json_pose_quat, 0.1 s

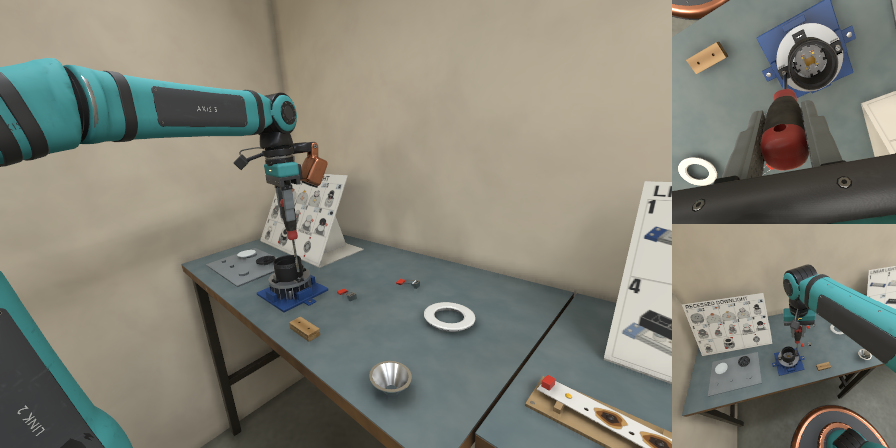R 468 195 226, -1 0 -100, 11 99 0, 31. Camera 175 -485 399, 51 81 -28, 83 -55 -11
{"arm": {"position": [0.468, 0.195, 0.226], "rotation": [0.006, -0.053, -0.999, 0.001], "gripper": 0.031}}

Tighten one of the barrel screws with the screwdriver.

{"arm": {"position": [0.469, 0.192, 0.226], "rotation": [0.006, 0.258, -0.966, 0.003], "gripper": 0.022}}
